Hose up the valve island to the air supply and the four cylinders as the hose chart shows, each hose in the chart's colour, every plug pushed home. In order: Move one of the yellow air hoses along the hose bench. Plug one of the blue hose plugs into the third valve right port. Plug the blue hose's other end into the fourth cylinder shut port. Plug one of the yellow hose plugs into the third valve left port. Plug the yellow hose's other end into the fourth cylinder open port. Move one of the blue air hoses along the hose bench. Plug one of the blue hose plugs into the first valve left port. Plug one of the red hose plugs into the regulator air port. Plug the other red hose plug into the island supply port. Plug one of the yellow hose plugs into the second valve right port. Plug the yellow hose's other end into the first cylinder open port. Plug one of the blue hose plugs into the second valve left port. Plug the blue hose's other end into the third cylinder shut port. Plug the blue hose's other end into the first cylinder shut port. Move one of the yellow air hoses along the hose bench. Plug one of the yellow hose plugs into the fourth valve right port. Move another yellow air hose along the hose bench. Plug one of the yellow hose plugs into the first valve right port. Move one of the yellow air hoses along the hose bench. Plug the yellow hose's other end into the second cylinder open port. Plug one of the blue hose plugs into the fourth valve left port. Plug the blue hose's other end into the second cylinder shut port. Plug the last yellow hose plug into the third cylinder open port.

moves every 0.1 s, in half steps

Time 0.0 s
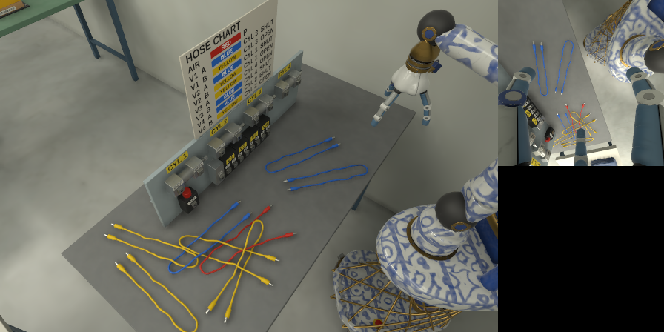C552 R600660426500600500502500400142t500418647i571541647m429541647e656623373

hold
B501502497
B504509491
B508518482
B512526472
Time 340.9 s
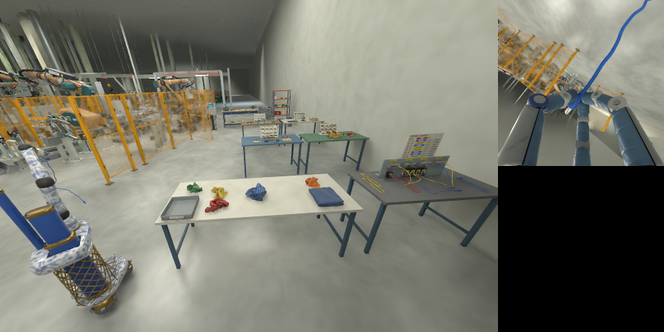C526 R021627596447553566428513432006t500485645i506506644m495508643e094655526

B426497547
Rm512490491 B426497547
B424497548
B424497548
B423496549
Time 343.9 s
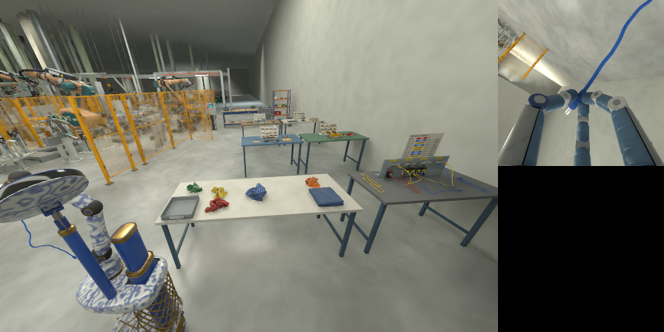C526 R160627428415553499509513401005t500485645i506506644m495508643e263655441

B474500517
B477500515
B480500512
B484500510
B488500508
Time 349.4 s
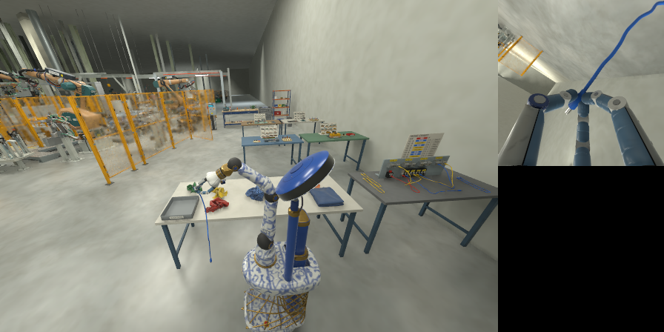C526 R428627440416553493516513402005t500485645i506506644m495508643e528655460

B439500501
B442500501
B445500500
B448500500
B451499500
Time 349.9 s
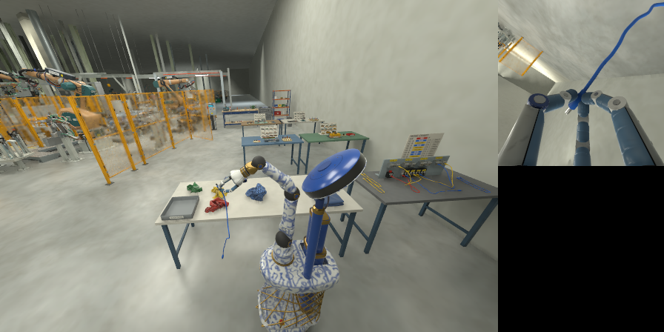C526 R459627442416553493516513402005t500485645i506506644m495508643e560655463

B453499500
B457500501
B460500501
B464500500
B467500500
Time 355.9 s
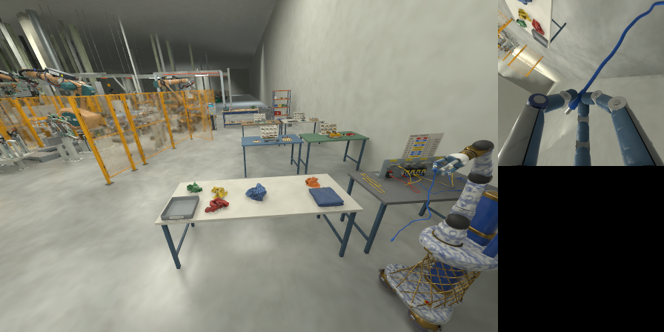C526 R775627469416553492518513402005t500485645i506506644m495508643e876655491

B450500500
B454500500
B457500500
B461500501
B463500501
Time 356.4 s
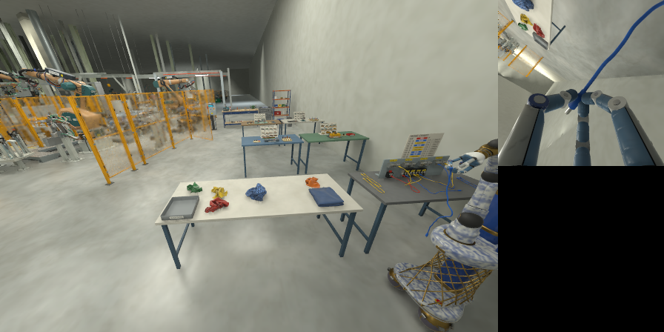C526 R800627471416553492518513402005t500485645i506506644m495508643e901655494

B467500500
B470500500
B474500500
B478500500
B481500500
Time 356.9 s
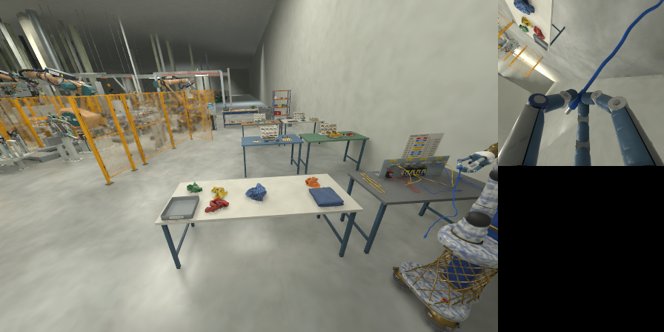C526 R814627473416553492518513402005t500485645i506506644m495508643e916655495

B485500500
B489500500
B493500500
hold
B500499498
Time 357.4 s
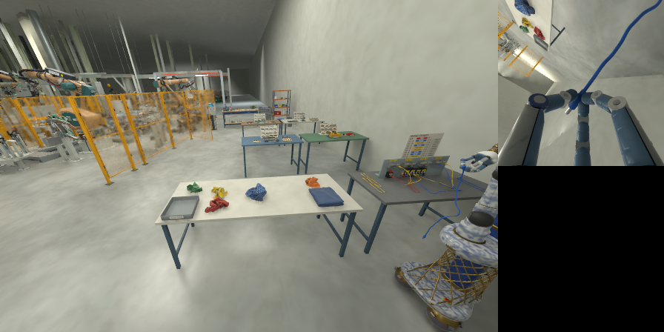C526 R818627473416553492518513402005t500485645i506506644m495508643e921655496

B500496492
B500493485
B500490478
B500487472
B500484466
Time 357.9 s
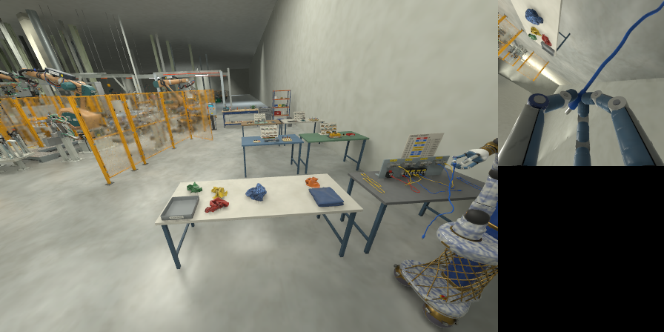C526 R817627487415553499510513401005t500485645i506506644m495508643e922655500

B499482459
B499479453
B499475447
B499473443
B498471437
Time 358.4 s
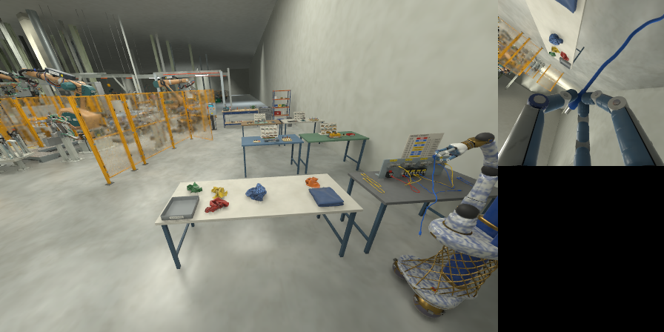C526 R820627521417553515490513401005t500485645i506506644m495508643e925655513

B498470433
B498468429
B498466426
B497464422
B497464421
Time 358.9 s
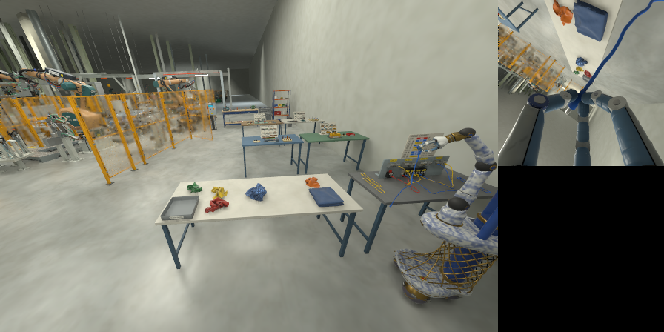C526 R836627567424553538463513408005t500485645i506506644m495508643e934655530

B497463419
B497462418
B498462417
B498462417
B497462418
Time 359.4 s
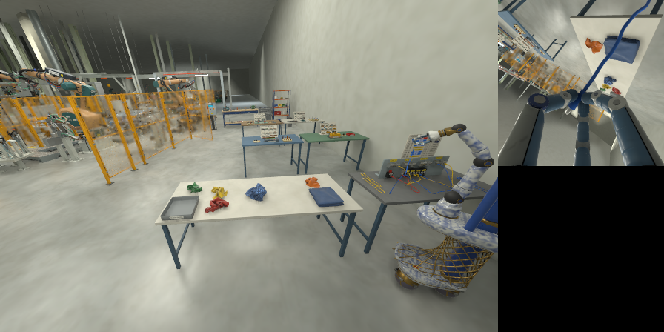C526 R867627612440553560436513424005t500485645i506506644m495508643e949655546

B497462418
B497463419
B497464422
B498465424
B498467427
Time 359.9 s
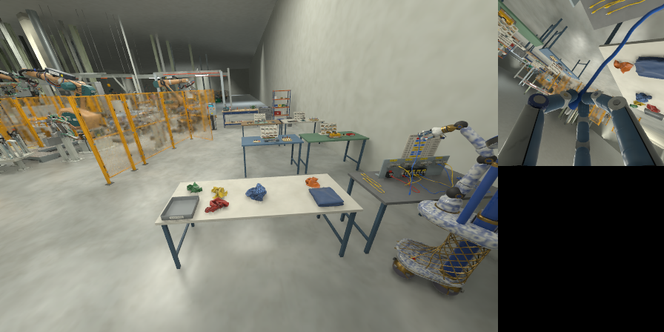C526 R910627643460553575417513446005t500485645i506506644m495508643e968655556

B498468430
B498470435
B498472440
B499474444
B499477449
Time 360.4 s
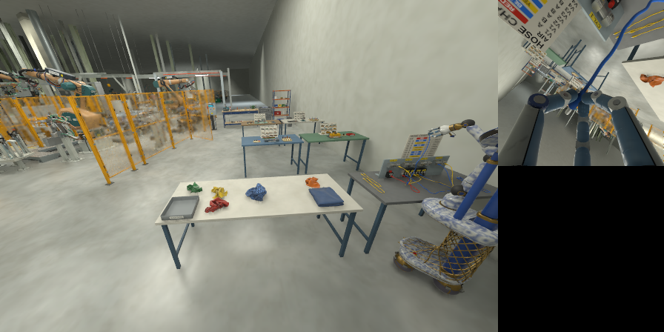C526 R948627658479553582406513467005t500485645i506506644m495508643e985655559

B499480456
B499482462
B500485467
B500488474
B500491481
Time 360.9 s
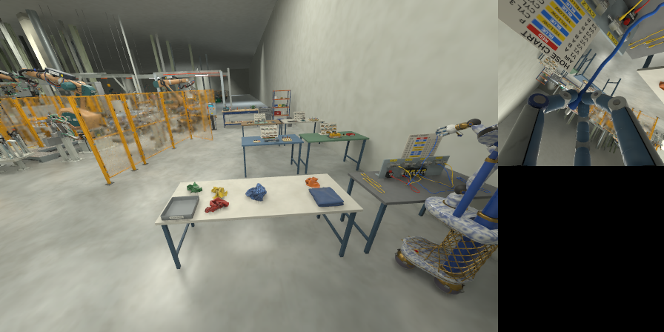C526 R969627662490553584403513480005t500486645i506506644m495508643e994655560

B500495488
B500498494
hold
hold
hold
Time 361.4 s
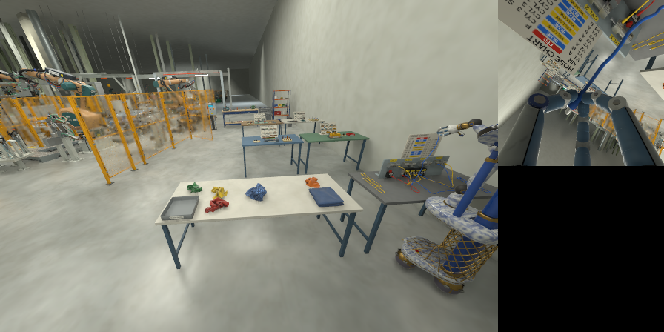C526 R972627662491553584403513481005t500486645i506506644m495508643e996655559

hold
hold
hold
hold
hold
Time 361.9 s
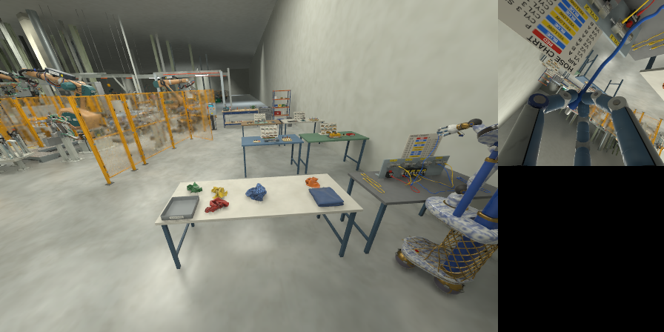C526 R972627662491553584403513481005t500486645i506506644m495508643e996655559

hold
R491500495
R481500489
R467500480499502502500
R454500471
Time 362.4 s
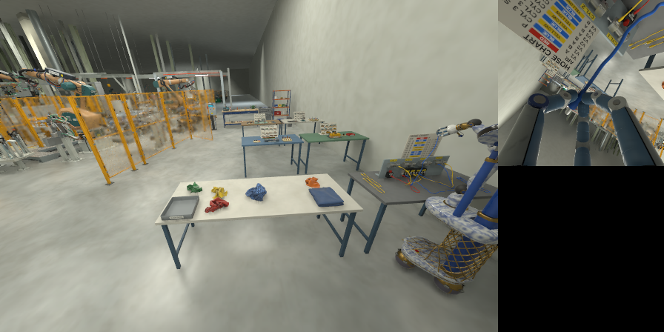C526 R967627659491554584402512482005t500486645i506506644m495508643e995655559

R436500460499502502500
R424498453499504502500
R417500449497504503500t500518490i484488487m514487488
R414500449497504503500t500520488i481486484m516486486
R414500449497504503500t500522486i479485481m519484483
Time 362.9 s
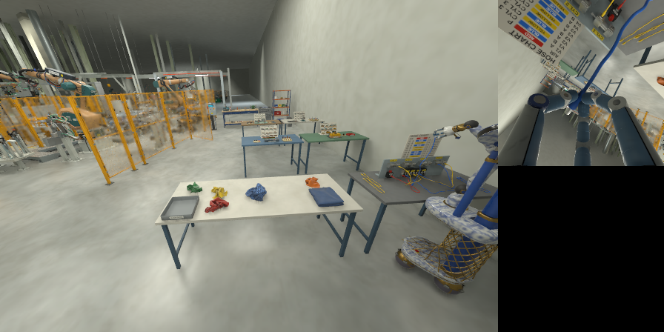C526 R948627647493554584402511485005t500486645i506506644m495508643e991655558

R414500449496504502500t500522487
R419504450496502502500
R426512454496502502500t500521488i479485482
R443524461496502502500
R461536472493502502500
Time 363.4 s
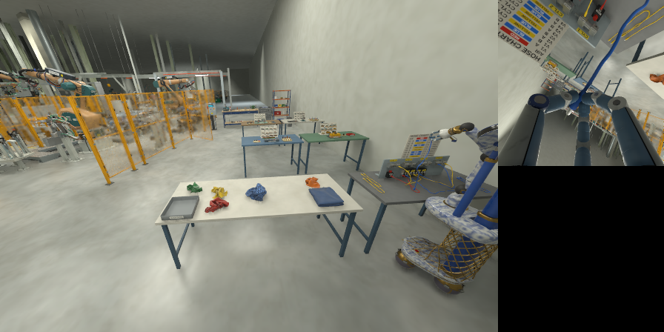C526 R926631634495557582401508489005t500487644i506507644m495509643e983654563

R485554481489502501500
R502568491487500499500
R517578496486500501500
R524584500484500500500
R530584505483500498500
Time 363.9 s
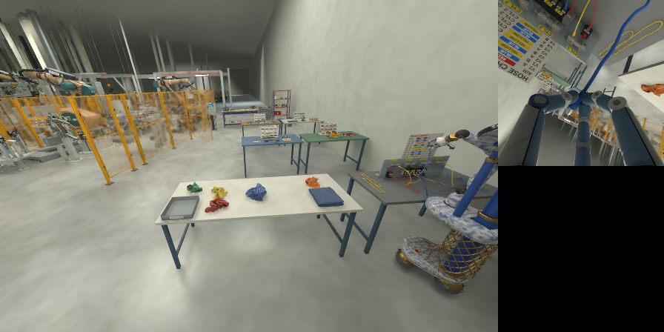C526 R929652632496566575401507489005t500487644i506507644m495509643e990655555

R533582508483500498500
R539582510484500500500e538510480
R544580514484500500500
R550578519482500500500
R554576520480500499500
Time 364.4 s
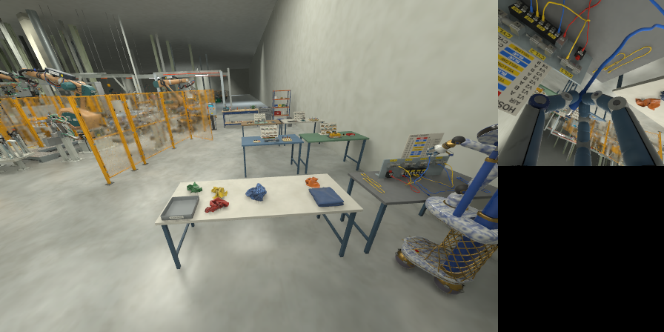C526 R940675636496576564401506488005t500488644i506507644m495509643e999658549

R555576522481500497500
R557578523483500498500
R556578524483500498500
R557576526483500498500
R557576526483500498500
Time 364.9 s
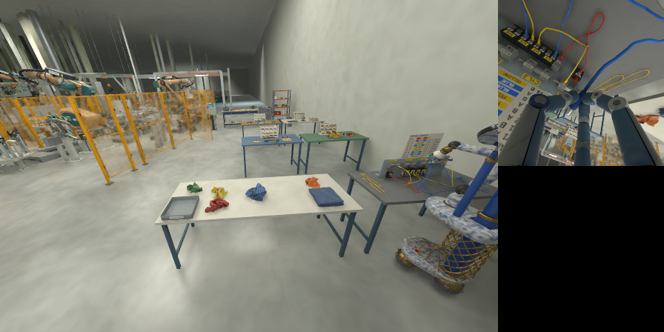C526 R956697642497586551401505486005t500488644i506507644m495509643e999660547

R559574527483500498500
R559570530484500500500
R560570534486500498500
R562566538487502499500
R561564543489502498500
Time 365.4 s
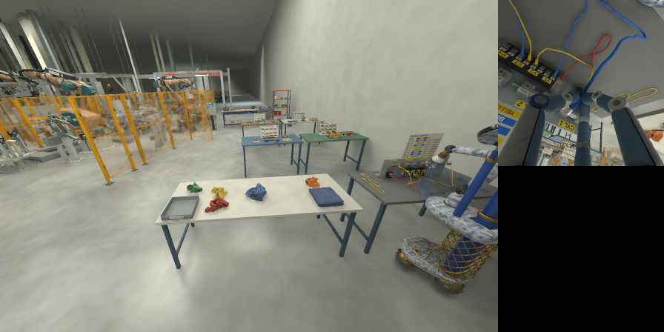C526 R973717651497592538401503486005t500488644i506507644m495509643e999659551

R563564544489500498500t500518489m519483482
R564564545489500498500
R564562545489500498500
R561562545489500498500
R558562546490502499500
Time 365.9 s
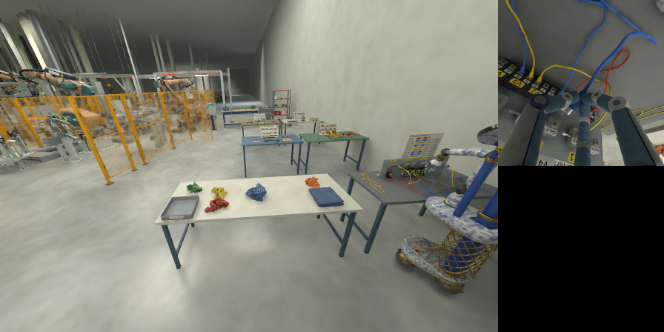C526 R990735663497596526401501485004t500489643i506507644m495509643e996654565

R554562547491502498500
R547558549491500498500m518483483
R538554554493500496500
R528550556495500496500i479484481
R520548557496500499500
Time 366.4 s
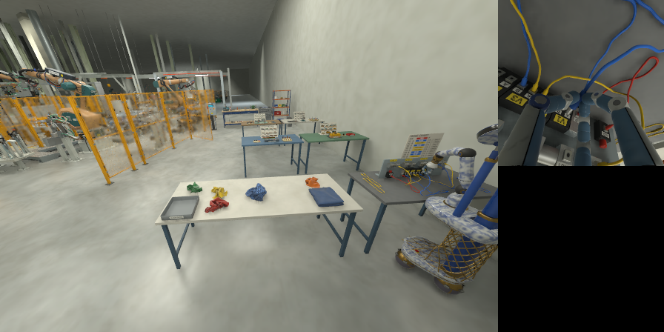C526 R999750676499598518401502485004t500489643i506507644m495509643e973657593

R511548557496500499500t500517490e458540594
R507548559496500499500
R504546556497500500500
R507544553497500500500
R505538546497500500500
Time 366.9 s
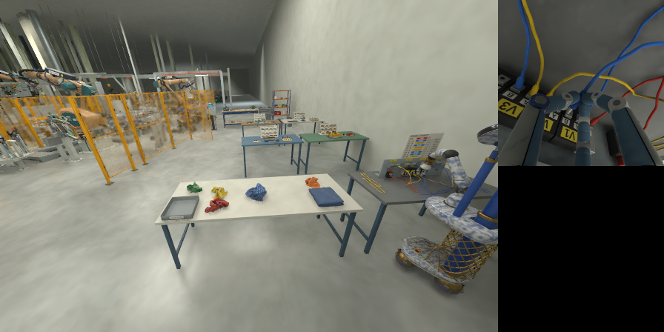C526 R999763691499599513401501485004t500489643i506507644m495509643e967668615

R501530538
R500520527500500500500
R500512516500500500500
R499506507m519483482
R500502503
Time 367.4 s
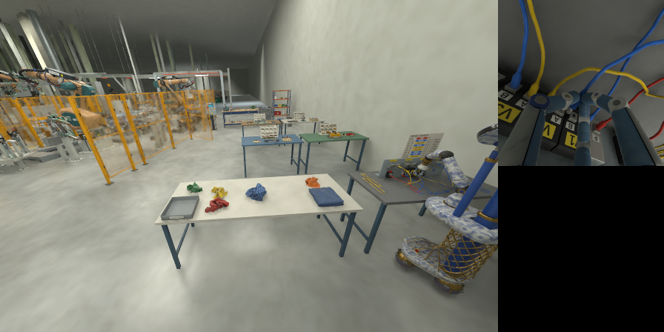C526 R999767696499599512401501485004t500489643i506507644m495509643e967673623

hold
hold
R501500493
R500500484
R501498474t500516491
R502500464e496484478
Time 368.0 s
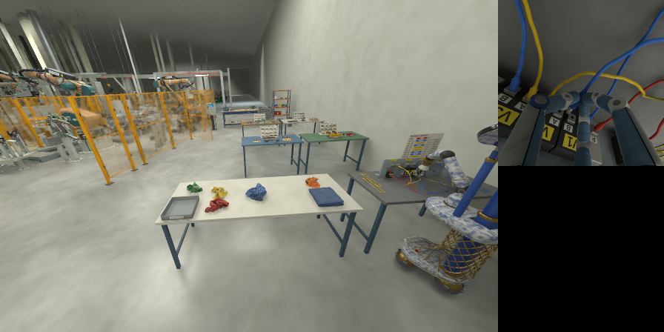C526 R999767693499599513401501485004t500489643i506507644m495509643e967671620

R505502454e497482473
R509506444497500500500
R517510441496500499500
R521516442493502499500
R526524446492502501500m520482481
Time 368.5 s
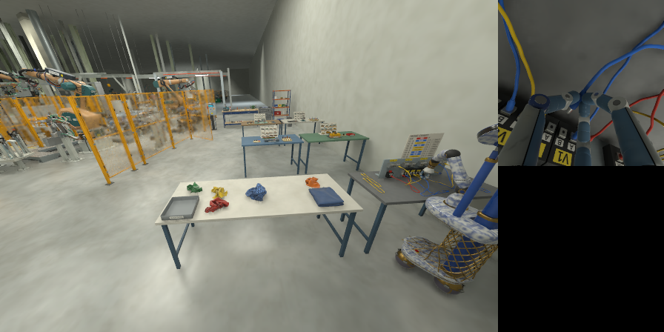C526 R999770678499599511401501486004t500489643i506507644m495509643e968666613

R532528448492502501500
R534530452490502499500
R531530455490502499500e502508515
R526532461491502498500
R522534469493502499500
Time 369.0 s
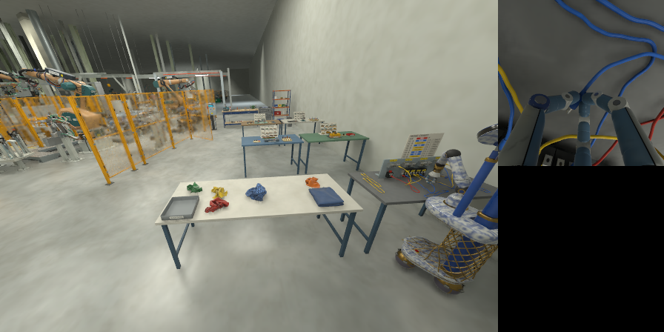C526 R999778665500600503401500488004t500489643i506507644m495509643e971667615

R516532479
R511530488497500500500t500515492m520482480
R504524493498500499500
R501520496
R500514500
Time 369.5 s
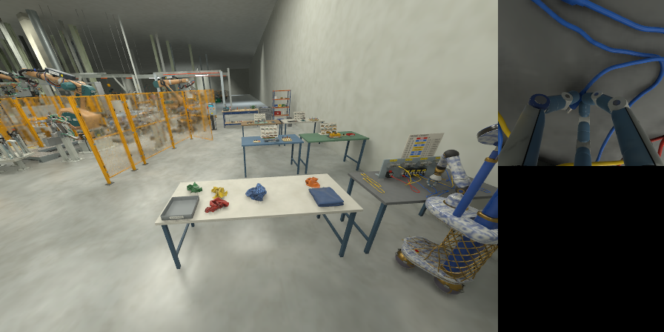C526 R999786662500600500401500488004t500489643i506507644m495509643e973670619

R502508501
R500502500
hold
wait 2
R500500500
Rt500512495i484488487m517486486
